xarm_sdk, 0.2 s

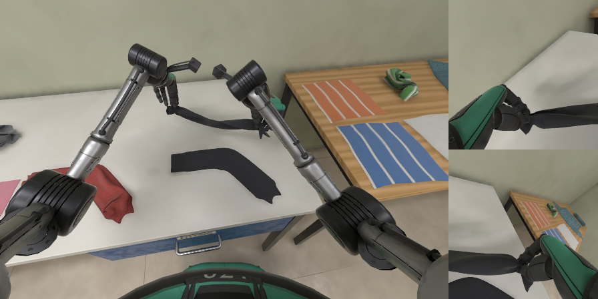R 518 -108 954, -1 0 -100, 69 -72 -1, 0, tips 14 39 125, 22 51 126, 6 51 126, -13 47 122, -28 49 109. L 619 170 955, -1 0 -100, -99 -15 1, 0, tips 15 -40 125, 21 -52 126, 6 -50 125, -13 -47 121, -28 -49 110. Base. Head 0 49. Camera 104 0 1359, 61 0 -79, 0 -100 0
right.set_servo_cartesian([518.5, -108.4, 953.6, -179.6, 0.6, 43.7])
right.set_gripper_position(0)
right.move_thumb(14.3, 38.7, 125.3)
right.move_index(21.6, 51.2, 125.9)
right.move_middle(5.5, 51.4, 125.7)
right.move_ring(-12.9, 46.9, 122.0)
right.move_little(-28.0, 48.6, 109.1)
left.set_servo_cartesian([618.5, 170.3, 955.0, 179.6, -0.1, -81.6])
left.set_gripper_position(0)
left.move_thumb(15.4, -40.5, 125.3)
left.move_index(21.2, -52.5, 126.2)
left.move_middle(5.8, -50.2, 125.2)
left.move_ring(-12.7, -46.7, 121.4)
left.move_little(-27.7, -49.5, 109.5)
base.move(0.0, 0.0, 0.0)
head.move(0.1, 48.7)

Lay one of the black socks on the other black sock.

right.set_servo_cartesian([515.4, -110.8, 952.2, -180.0, 2.3, 44.2])
right.set_gripper_position(2)
right.move_thumb(20.9, 80.9, 101.8)
right.move_index(18.4, 26.5, 114.0)
right.move_middle(4.9, 40.4, 119.8)
right.move_little(-27.9, 48.6, 109.1)
left.set_servo_cartesian([615.8, 167.3, 953.6, 179.6, -0.1, -81.6])
left.move_thumb(20.8, -81.8, 101.8)
left.move_index(18.8, -28.6, 114.7)
left.move_middle(5.0, -40.3, 119.8)
left.move_ring(-12.7, -47.0, 121.4)
left.move_little(-27.7, -49.4, 109.5)
base.move(0.0, 0.1, 0.0)
